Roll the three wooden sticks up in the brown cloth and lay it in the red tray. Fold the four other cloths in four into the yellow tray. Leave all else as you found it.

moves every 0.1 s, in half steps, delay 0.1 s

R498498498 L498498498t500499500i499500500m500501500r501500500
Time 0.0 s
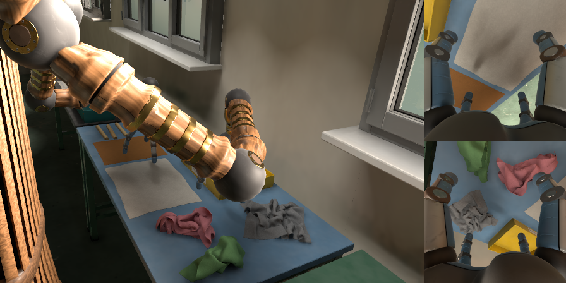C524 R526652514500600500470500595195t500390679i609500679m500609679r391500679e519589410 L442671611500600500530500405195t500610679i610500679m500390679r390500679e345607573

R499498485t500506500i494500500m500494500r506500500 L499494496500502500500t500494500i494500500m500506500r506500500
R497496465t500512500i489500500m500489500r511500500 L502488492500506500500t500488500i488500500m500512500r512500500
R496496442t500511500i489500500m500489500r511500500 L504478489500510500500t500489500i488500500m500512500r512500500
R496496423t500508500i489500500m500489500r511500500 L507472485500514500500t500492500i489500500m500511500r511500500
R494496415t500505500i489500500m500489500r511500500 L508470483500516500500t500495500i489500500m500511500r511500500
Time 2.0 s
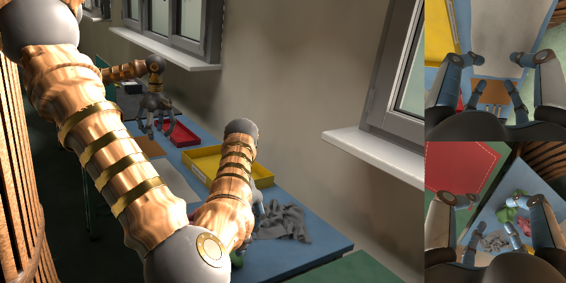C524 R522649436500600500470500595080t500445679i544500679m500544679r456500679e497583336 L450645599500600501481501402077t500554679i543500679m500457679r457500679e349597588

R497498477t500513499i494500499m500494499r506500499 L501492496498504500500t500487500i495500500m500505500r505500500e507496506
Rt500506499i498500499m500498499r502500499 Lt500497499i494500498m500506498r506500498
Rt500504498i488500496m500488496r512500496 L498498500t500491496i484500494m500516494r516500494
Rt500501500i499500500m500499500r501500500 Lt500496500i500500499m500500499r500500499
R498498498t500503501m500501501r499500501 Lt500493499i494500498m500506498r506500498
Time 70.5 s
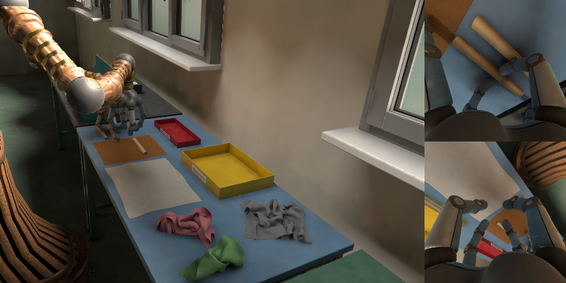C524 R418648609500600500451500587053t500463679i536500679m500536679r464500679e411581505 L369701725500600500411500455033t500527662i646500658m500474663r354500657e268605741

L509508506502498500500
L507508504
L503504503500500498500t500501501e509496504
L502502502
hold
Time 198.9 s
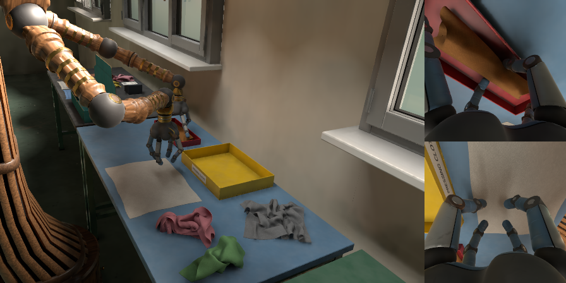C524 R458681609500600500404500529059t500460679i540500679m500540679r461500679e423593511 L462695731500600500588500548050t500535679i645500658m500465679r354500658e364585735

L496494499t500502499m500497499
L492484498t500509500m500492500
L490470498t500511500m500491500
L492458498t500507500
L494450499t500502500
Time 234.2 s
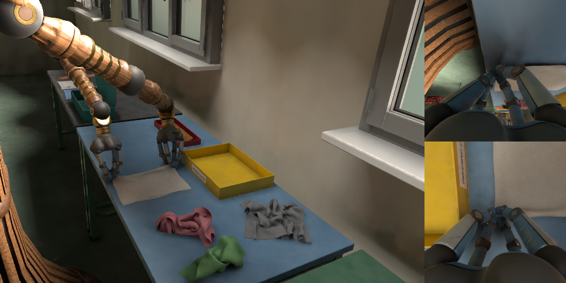C524 R467696624518592464407528523004t500491681i512499681m500515680r492503683e431581559 L402695589519592465532528591004t500513680i506501682m498489681r486500680e325582679

hold
hold
hold
hold
R497496493
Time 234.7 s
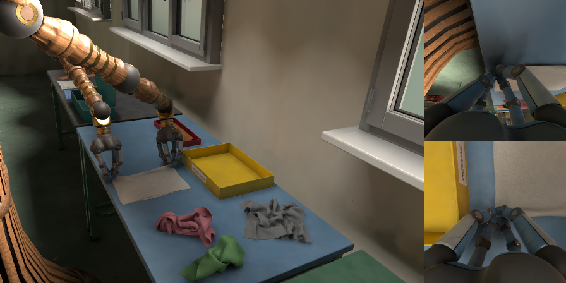C524 R466696625519591464407528523003t500491681i512499681m500514680r492503683e427581562 L402696589519591464532529590004t500513680i506501682m498489681r486500680e325581680

hold
L499500496
L501500494
hold
L498498498
R497496493
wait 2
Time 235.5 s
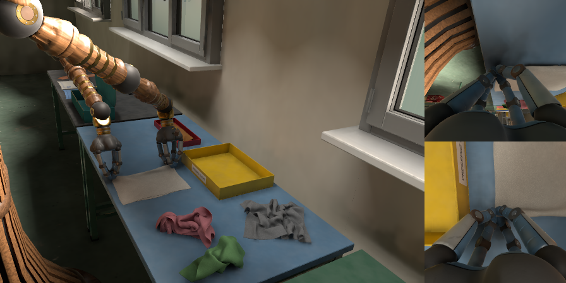C524 R466696625519591464407528523003t500492681i512499681m500515680r492503683e427581562 L402696589519591464532529590004t500513680i506501682m498489681r486500680e325581679

hold
R497492493 L498496498
R497488495t500507495i489501493m500490494r513497494 L497492497t500494496i489499495m502511493r509500494
R497486495t500493499i504501497m500503497r496497498 L497488497t500507499i506499499m502496496r497500497
R497486495t500482499i519501500m500516500r481497499 L495488497t500514500i520499499m502483498r484500500
R497488495t500481500i518501499m500517500r476498496 L495490497t500514501i525499497m502479501r482500501
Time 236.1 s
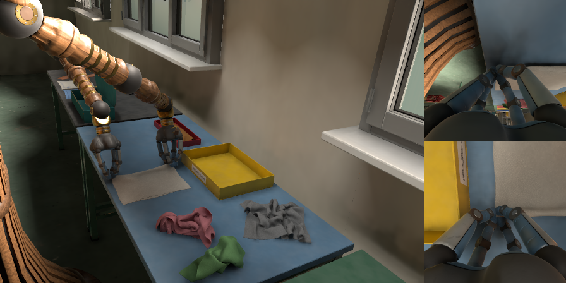C524 R466695625519591464407529523005t500490680i513499680m500515679r492502683e429581561 L401694589519591464532529590007t500515679i507501682m498488680r486500678e325580680

R497488495t500483500i516500500m500514501r480499497 L497492497t500512500i520499498m501483501
Rt500492499i507500499r488500498 Li513500499r493500500
Ri503500500r495500500
Li503500500
hold
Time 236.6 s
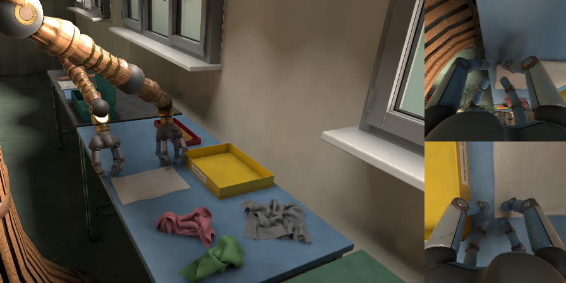C524 R466693625519591465407529523044t500468679i531500679m500532679r469500678e432580559 L401693589519591464532529590043t500532679i531500679m500468679r468500679e324579680

hold
hold
R498494491
R498494489
R500496490
hold
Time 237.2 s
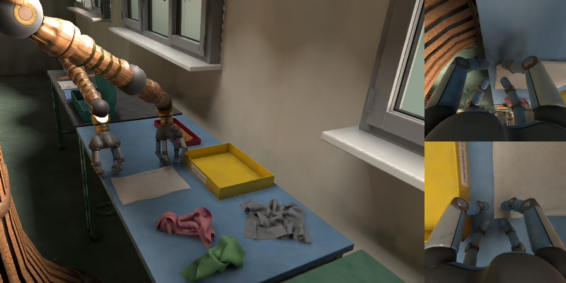C524 R466693625519591465407529523044t500468679i532500679m500532679r469500679e433581558 L401693589519591464532529590044t500532679i532500679m500468679r468500679e324579680

L498498498
hold
R497494495t500497500i503500500m500503500r497500500 L498496498t500503500i503500500m500498500r497500500
R495480495504500501500t500492500i508500500m500508500r491500500 L496484501504500501500t500508500i508500500m500492500r492500500
R493464492507500504500r492500500e558494459 L495468505509500504500
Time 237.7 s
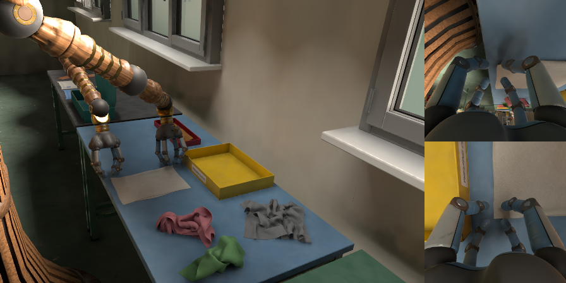C524 R466692625519592465407528523047t500467679i533500679m500533679r467500679e434581557 L400692589519591464532529591047t500534679i533500679m500467679r467500679e324579680

R495456487513500507500 L494460509513500507500
R496454483514500509500 L494462511515500507500
R501462478510500508500 L495474513513500507500
R504474472509500506500 L499484516509500506500
R509484459507500506500 L500490518507500506500
